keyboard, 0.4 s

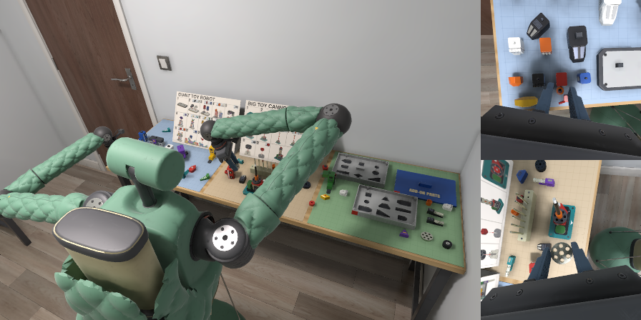R -113 897 1095, 40 92 -3, -8 0 -100, 40. L -725 1003 1358, 23 94 26, 76 0 -65, 29. Camera 1058, -6 62 78, 99 10 0

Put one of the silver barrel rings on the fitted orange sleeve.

R> d67 r40 s12 q12 x6 L> r1 s1
